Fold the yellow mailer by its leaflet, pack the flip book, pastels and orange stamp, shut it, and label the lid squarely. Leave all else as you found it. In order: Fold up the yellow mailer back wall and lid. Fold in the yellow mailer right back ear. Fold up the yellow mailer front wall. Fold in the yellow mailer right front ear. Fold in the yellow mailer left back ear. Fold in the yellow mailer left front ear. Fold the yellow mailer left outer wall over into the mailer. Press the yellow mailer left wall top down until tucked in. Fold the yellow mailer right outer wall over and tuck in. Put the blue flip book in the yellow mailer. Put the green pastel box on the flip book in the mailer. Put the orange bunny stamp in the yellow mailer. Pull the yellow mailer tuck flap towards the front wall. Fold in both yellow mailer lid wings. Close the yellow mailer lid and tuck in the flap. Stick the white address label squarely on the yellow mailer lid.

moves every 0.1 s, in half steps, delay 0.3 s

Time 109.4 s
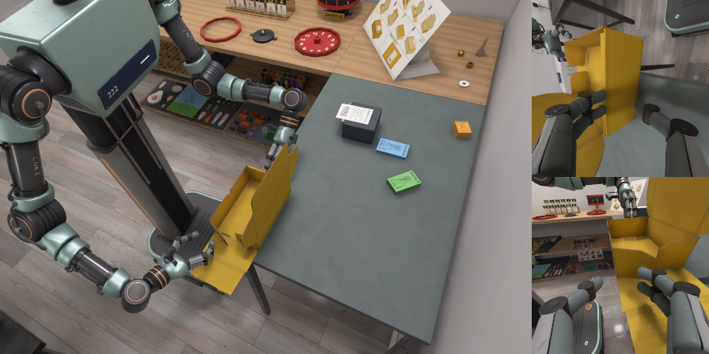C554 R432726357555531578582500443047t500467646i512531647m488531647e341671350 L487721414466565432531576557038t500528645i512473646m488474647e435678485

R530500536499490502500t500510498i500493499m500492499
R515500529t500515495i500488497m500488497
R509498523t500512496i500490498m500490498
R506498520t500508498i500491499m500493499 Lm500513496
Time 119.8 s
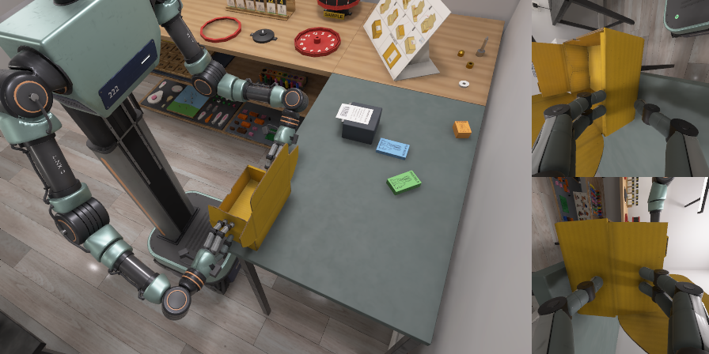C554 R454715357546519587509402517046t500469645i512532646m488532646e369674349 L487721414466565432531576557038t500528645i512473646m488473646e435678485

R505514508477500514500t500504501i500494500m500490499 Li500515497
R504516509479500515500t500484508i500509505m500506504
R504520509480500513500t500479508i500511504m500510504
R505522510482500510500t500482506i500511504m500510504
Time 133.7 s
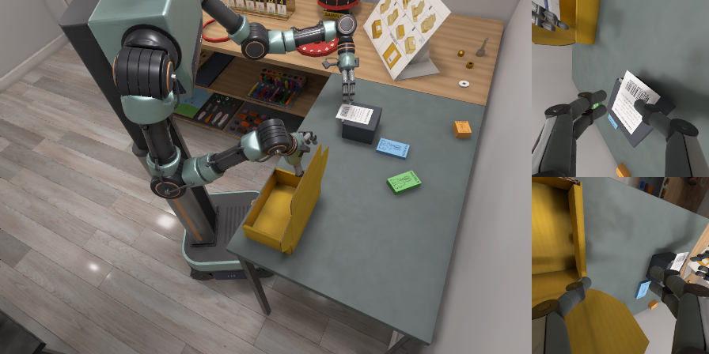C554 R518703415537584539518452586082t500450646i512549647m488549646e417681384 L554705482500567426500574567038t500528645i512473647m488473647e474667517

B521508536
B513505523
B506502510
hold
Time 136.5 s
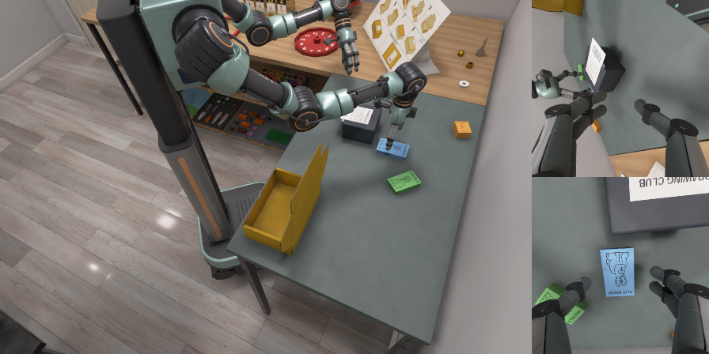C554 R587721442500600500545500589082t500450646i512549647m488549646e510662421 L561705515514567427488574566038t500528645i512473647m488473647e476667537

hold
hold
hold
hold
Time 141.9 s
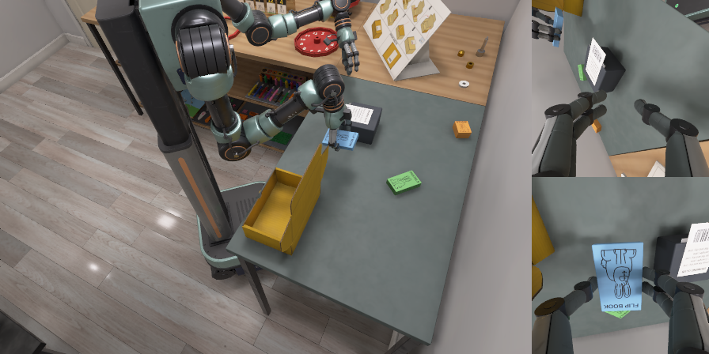C554 R541703429520598505543487589056t500463645i512535646m488535646e459682414 L561705515514567427488574566038t500528645i512473647m488473647e476667537

R498450499e506458502 L498448499e503456499
R498448499e507458504 L497448498e503456499
R498454499e503458502 L497454501e502458501
R498458499e502458501 L497458501e503456499
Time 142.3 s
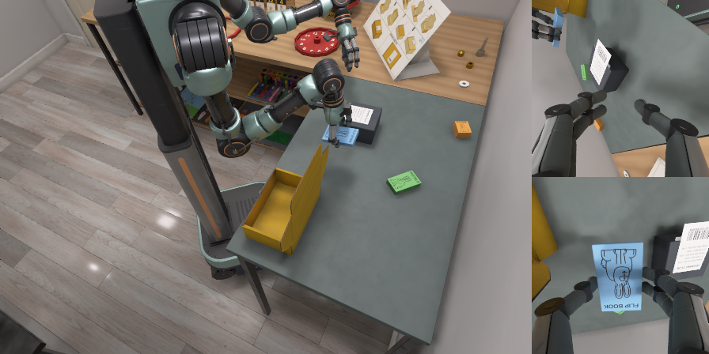C554 R541697429520598505543487589056t500463645i512535646m488535646e459677414 L561700515514567427488574566038t500528645i512473647m488473647e476663537

R498458499e502458501 L498458499e503456499
R498464499e498458499 L498464499e503456499
R498480499e496468500 L498480499e503466499
hold
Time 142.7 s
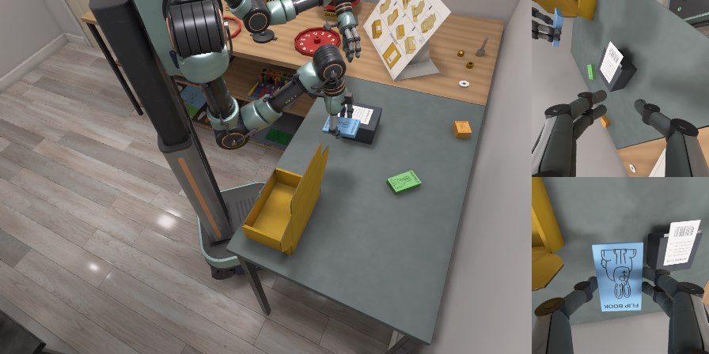C554 R541687429520598505543487589056t500463645i512535646m488535646e460668415 L561690515514567427488574566038t500528645i512473647m488473647e476654537

hold
hold
hold
R491500499501500498500
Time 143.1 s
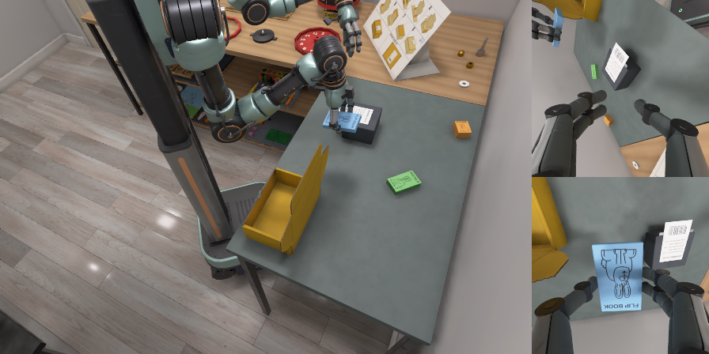C554 R541683429520598505543487589056t500463645i512535646m488535646e459661414 L561685515514567427488574566038t500528645i512473647m488473647e476647537

R455516500508498491500
R418532502517498485500
R400538500521498482500 L494494498
R398540499520498487500
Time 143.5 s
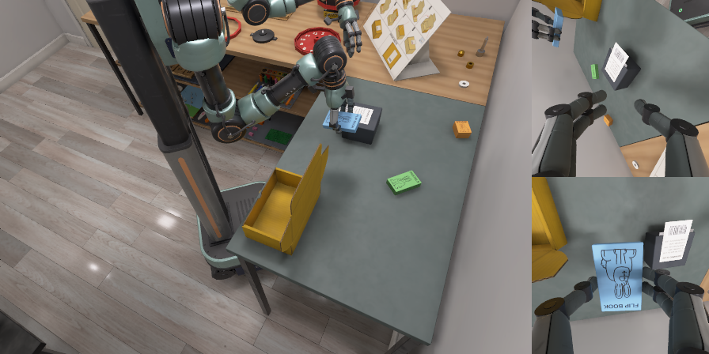C554 R541683429521598505543486589056t500463645i512535646m488535646e458661414 L561685515514567427488574566038t500528645i512473647m488473647e476647537

R408544491511496505500
R419550479502494523500
R438546456494496527500
R453538432489498524500
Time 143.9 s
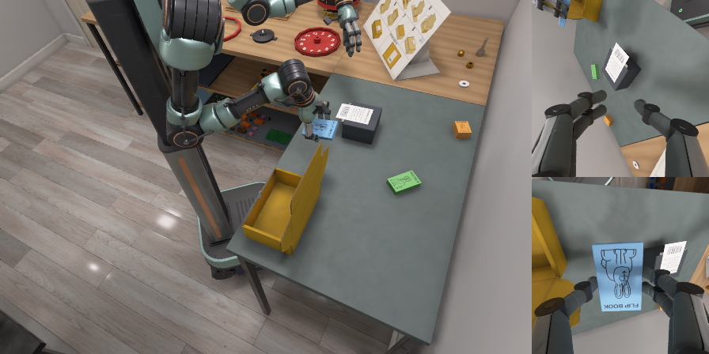C554 R522691429531593518539470587056t500462645i512535646m488535646e428656406 L560685515514567427488574566038t500528645i512473647m488473647e476647537

R457530415486498517500
R458526406486500515500
R461524406487502513500
R465526406486502510500
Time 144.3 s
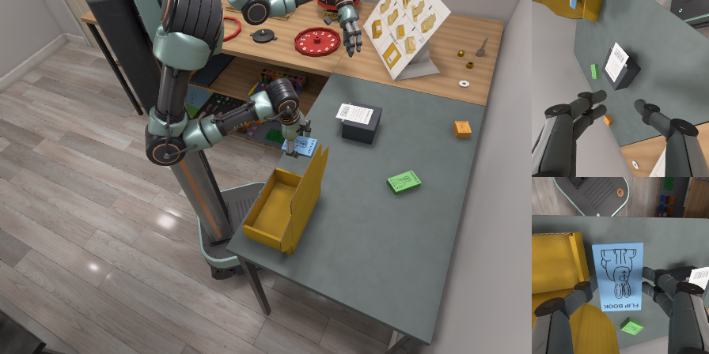C554 R508701420514598516541479589056t500462645i512535646m488535646e424651386 L561685515514567427488574566038t500528645i512473647m488473647e476647537

R467528410486500510500
R471532420489500510500
R480548449492500505500
R491564477496500502500
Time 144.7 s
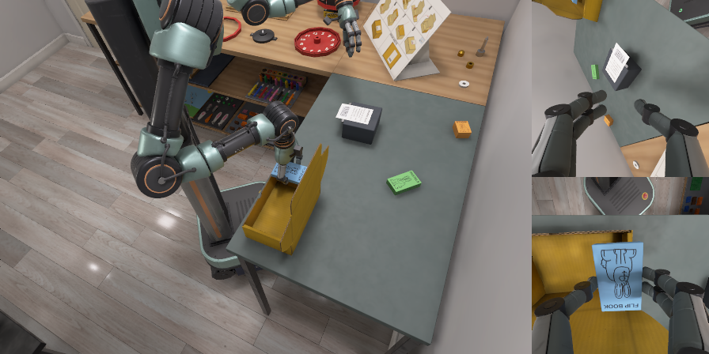C554 R499707399505600506543493590056t500462645i512535646m488535646e430637354 L561685515514567427488574566038t500528645i512473647m488473647e476647537

R495570497
R496570502
R498556503
R499542502t500507499i500494499m500494499
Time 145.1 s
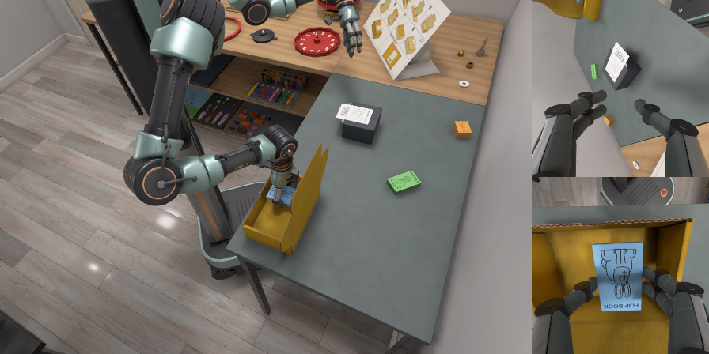C554 R495718387500600500543500590056t500462645i512535646m488535646e432631348 L561685515514567427488574566038t500528645i512473647m488473647e476647537

R500520500t500502500i500498500m500498500
Rt500499500i500501500m500501500
R497498501t500498500i500502500m500502500
Rt500497500i500504500m500504500
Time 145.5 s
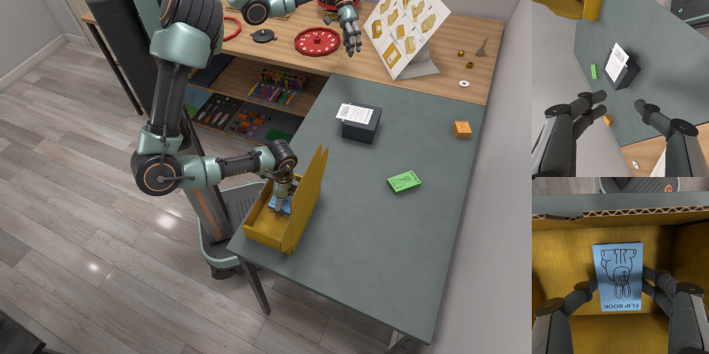C554 R495731388500600500543500590056t500462645i512535646m488535646e428640360 L561685515514567427488574566038t500528645i512473647m488473647e476647537

Rt500496500i500505500m500505500
Rt500495500i500507500m500507500
Ri500505500m500505500
hold
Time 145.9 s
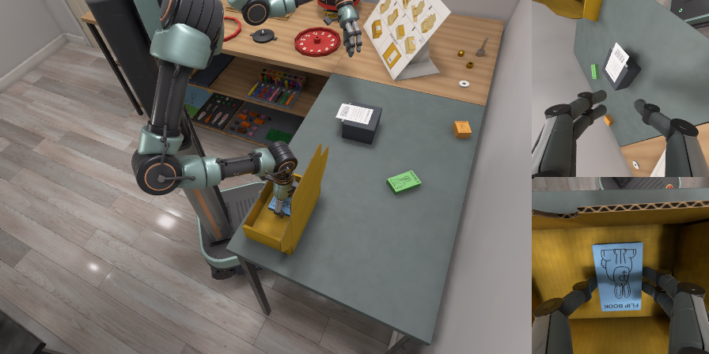C554 R495732387500600500543500590060t500460646i512537647m488537647e428641360 L561685515514567427488574566038t500528645i512473647m488473647e476647537

hold
hold
hold
hold
hold
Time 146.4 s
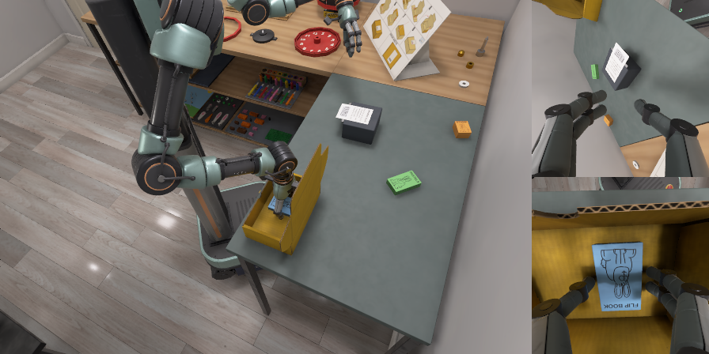C554 R495732387500600500543500590071t500455646i512543647m488543647e428641360 L561685515514567427488574566038t500528645i512473647m488473647e476647537

hold
R500498500
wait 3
R497458501
R501418503t500497500i500503500m500503500
R507410512502498497500
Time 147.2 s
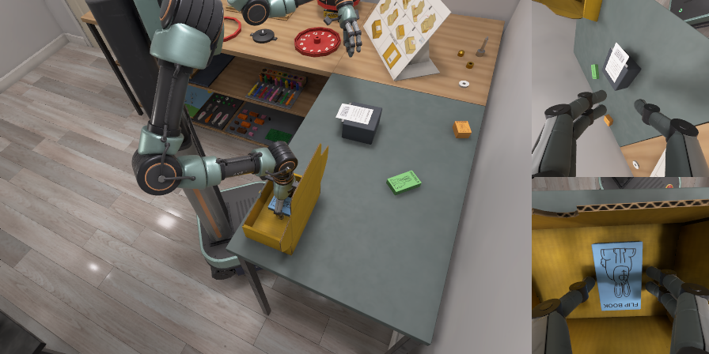C554 R495732387500600500543500590071t500455646i512543647m488543647e428641360 L561685515514567427488574566038t500528645i512473647m488473647e476647537

R515418524506496494500m500503500
R532432547510494488500
R547444568515494484500i500501500
R553452577517492480500
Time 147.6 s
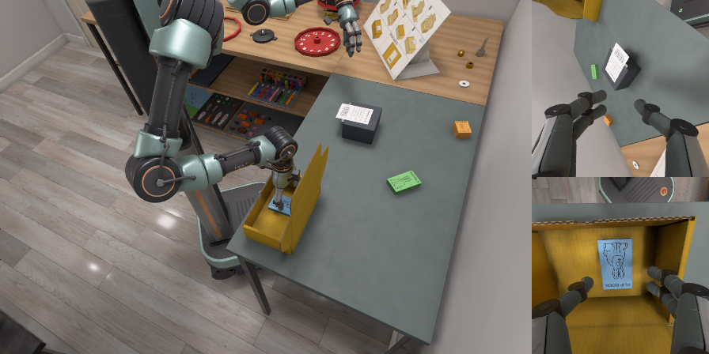C554 R497716389502600501542498591076t500453646i512546647m488545647e431633350 L561685515514567427488574566038t500528645i512473647m488473647e476647537

R555452578518490479500
R554452575517492480500
R556452576517492480500
R557454574517490480500
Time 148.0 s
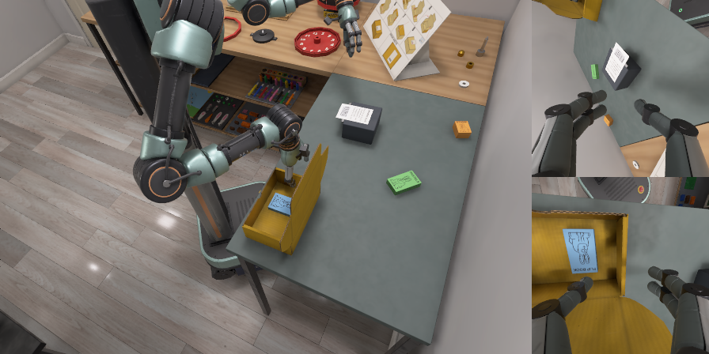C554 R507705404514598513536483592077t500453646i512546647m488546647e433636352 L561685515514567427488574566038t500528645i512473647m488473647e476647537

R554454575518490479500
R554452575517492480500
R556454572516492482500
R564458567514490485500
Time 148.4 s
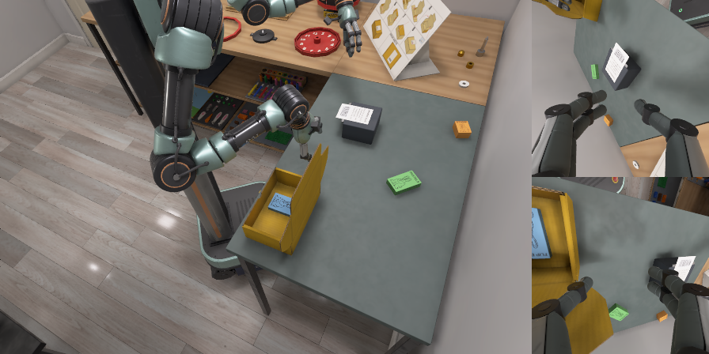C554 R520694420526593527526466590077t500453646i512546647m488546647e434648367 L561685515514567427488574566038t500528645i512473647m488473647e476647537

R569464559508488491500
R579468551502486497500
R585474542496484500500
R592478535490482505500
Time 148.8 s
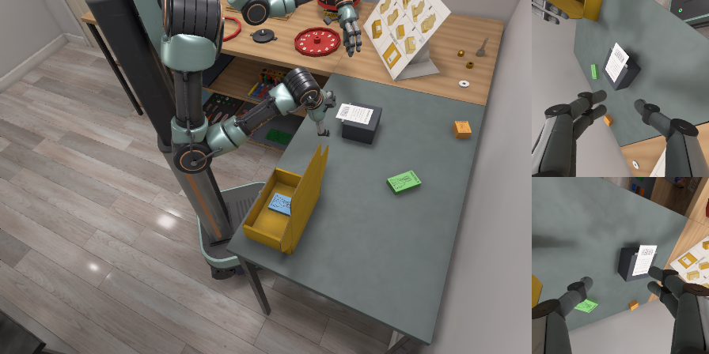C554 R533685436534585539515454588077t500453646i512546647m488546647e439657387 L561685515514567427488574566038t500528645i512473647m488473647e476647537

R596480528485480509500
R598484522484480511500
R593490514484482511500
R583500501482482510500
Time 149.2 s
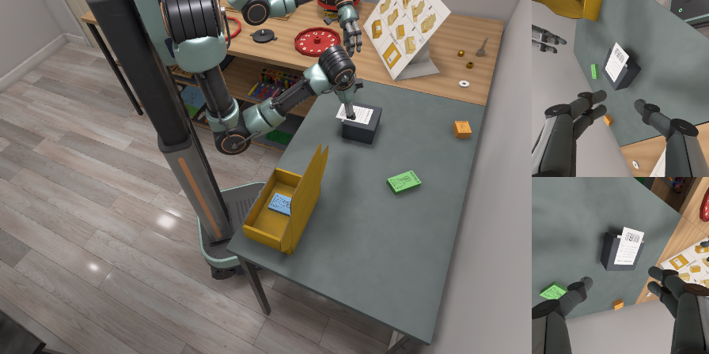C554 R553680445527588539504458591077t500453646i512546647m488546647e462662404 L561685515514567427488574566038t500528645i512473647m488473647e476647537

R570512483483482508500
R557526463484484506500
R545538448484486506500
R534550432483486504500
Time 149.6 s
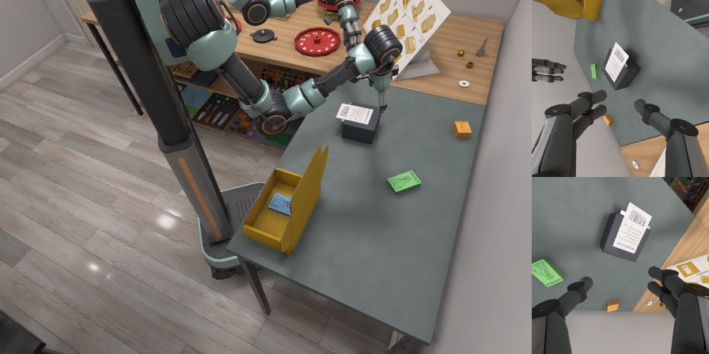C554 R572680448515594530493471595077t500453646i512546647m488546647e489656413 L561685515514567427488574566038t500528645i512473647m488473647e476647537

R526556422483486504500
R522562417483486504500
R522562417483488504500
R523560420485488502500
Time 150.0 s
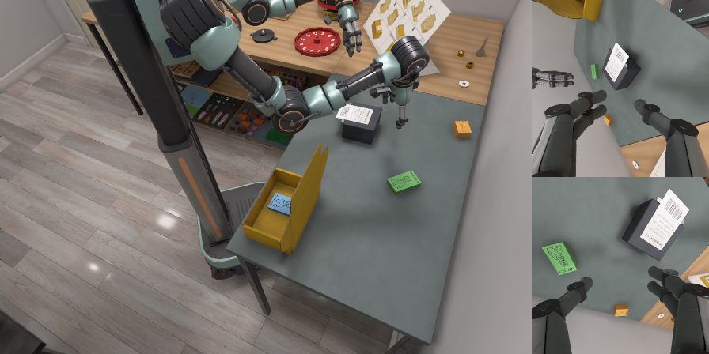C554 R582689435507598520484482597077t500453646i512546647m488546647e501651409 L561685515514567427488574566038t500528645i512473647m488473647e476647537

R522560421486486503500
R521562423485486505500
R517564433486488503500
R510568454490494501500
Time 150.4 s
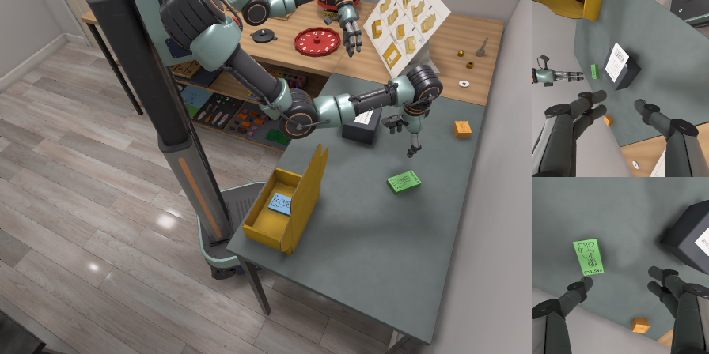C554 R587703417503600509474492596077t500453646i512546647m488546647e506647401 L561685515514567427488574566038t500528645i512473647m488473647e476647537

R503566481496498500500
R499542494
R497512501
R496498502498500499500
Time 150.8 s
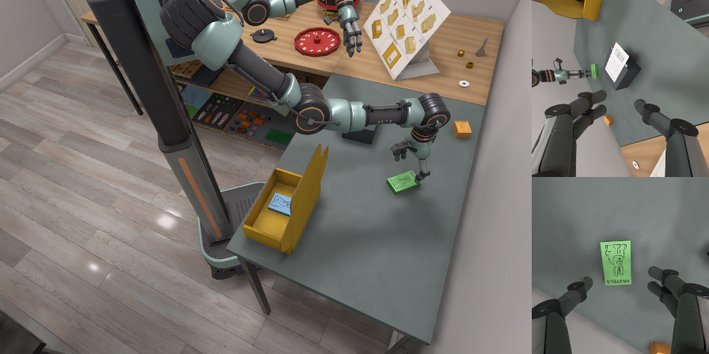C554 R591718405500600501468499595077t500453646i512546647m488546647e513642399 L561685515514567427488574566038t500528645i512473647m488473647e476647537

hold
hold
hold
hold
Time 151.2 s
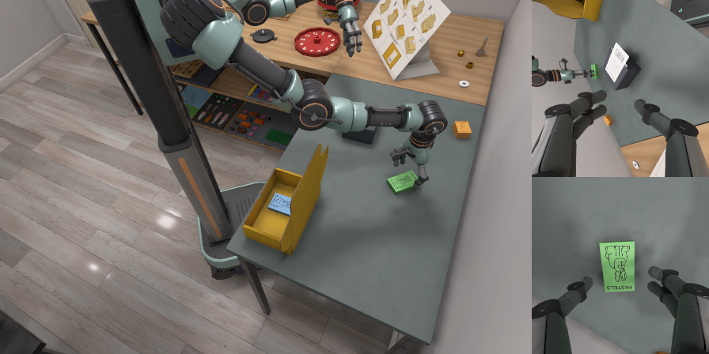C554 R591722405500600500467500595077t500453646i512546647m488546647e515640400 L561685515514567427488574566038t500528645i512473647m488473647e476647537

R496496500
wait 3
R492520497505500489500
R487542494506500480500
R486546496505500484500
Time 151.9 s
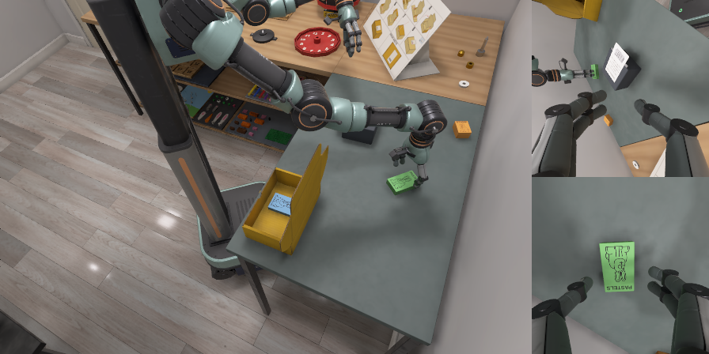C554 R591722405500600500467500595077t500453646i512546647m488546647e514640400 L561685515514567427488574566038t500528645i512473647m488473647e476647537

R494536498
R497520501
hold
hold
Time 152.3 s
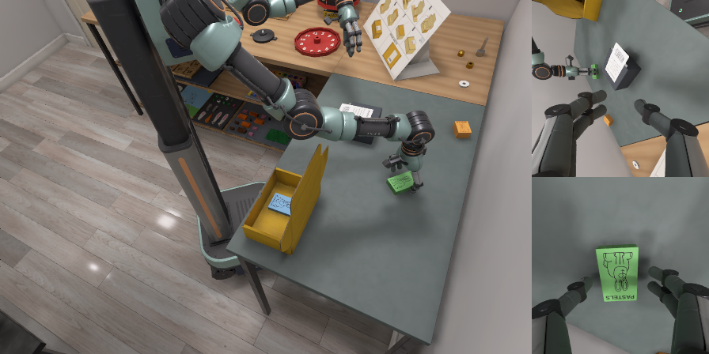C554 R590729404509600503468500595077t500453646i512546647m488546647e508645398 L561685515514567427488574566038t500528645i512473647m488473647e476647537

Rt500504500i500496500m500496500
Rt500512500i500488500m500488500
Ri500488500m500488500
Rt500511500i500488500m500488500
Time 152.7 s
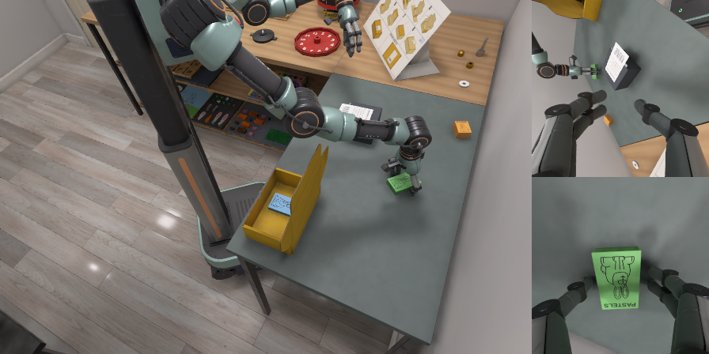C554 R590732404510599504467500595077t500453646i512546647m488546647e509644399 L561685515514567427488574566038t500528645i512473647m488473647e476647537

Rt500501500i500499500m500499500
Rt500504499i500497499m500497499
Rt500507498i500496499m500496499
Rt500508498i500494499m500495499
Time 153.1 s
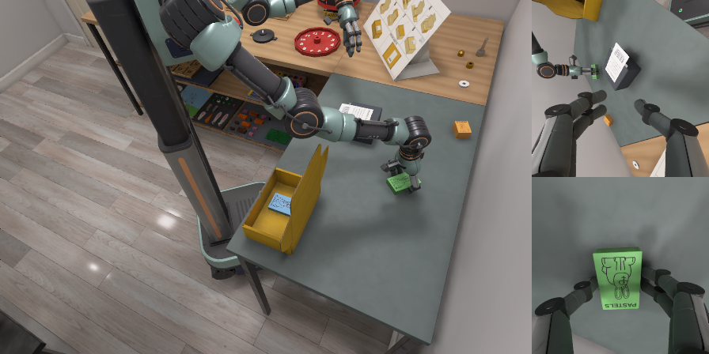C554 R590732404510599504467500595055t500464646i512535647m488535647e509644399 L561685515514567427488574566038t500528645i512473647m488473647e476647537

Rt500509498i500493499m500493499
Rt500508499i500492499m500492499
hold
hold
